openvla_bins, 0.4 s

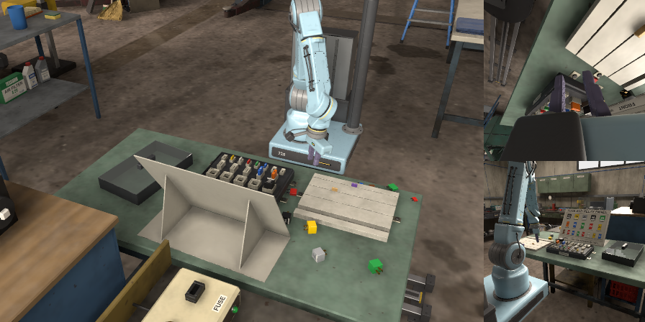R 240 -13 1563, -9 84 53, 40 52 -75, 26. Base. Camera 941, -1 -83 -56

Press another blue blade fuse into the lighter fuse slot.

190 145 123 109 76 128 92 128 128 128
